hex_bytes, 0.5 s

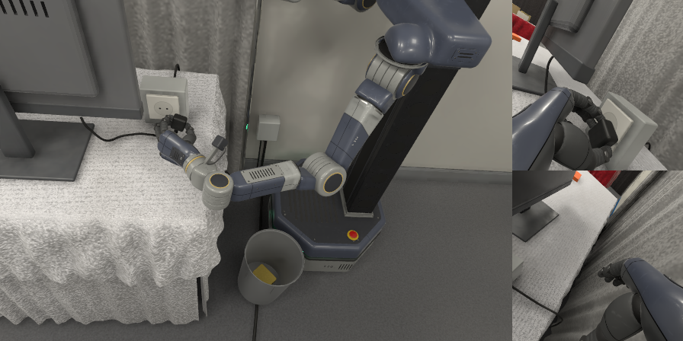R -126 401 1016, 0 100 0, -100 0 -1, 96, tips 15 -12 123, 21 106 124, 4 106 125, -13 107 122, -28 104 102. L -134 699 711, -5 24 97, 96 29 -3, 30, tips 14 -24 124, 24 -68 125, 6 -69 126, -10 -43 56, -22 -42 51. Camera 1617, 7 77 63, 100 -10 0

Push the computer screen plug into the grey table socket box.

8027FB7FE80080080000080080080080080080080080080080080080080080080072A65990583F84355CD8D80D7DA7E680080D8007FF81C7F2800800800800800800
